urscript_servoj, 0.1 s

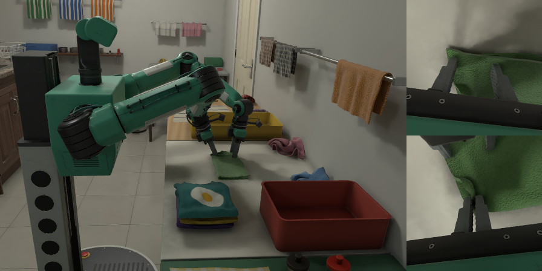R joints 111 -13 -117 91 -95 63 106, 526 187 24, 42 2 -91, 0 -100 -2, 5. L joints 110 30 -125 91 -66 71 49, 611 183 22, -13 0 -99, -1 -100 0, 52. Torso joints 503. Base. Camera 315 -1192 610, 11 93 -34, 99 -10 3
servoj([1.9435, -0.2267, -2.0409, 1.5936, -1.6527, 1.0981, 1.8585]) # right
rq_move(243) # right
servoj([1.9183, 0.5315, -2.1744, 1.5888, -1.1505, 1.2406, 0.8535]) # left
rq_move(135) # left
set_torso([0.503])
set_base([0.000, 0.000, 0.0000])

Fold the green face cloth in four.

servoj([1.9428, -0.2272, -2.0413, 1.5921, -1.6516, 1.0988, 1.8567]) # right
rq_move(244) # right
servoj([1.9115, 0.5297, -2.1757, 1.5868, -1.1542, 1.2351, 0.8540]) # left
set_base([0.000, 0.000, 0.0004])
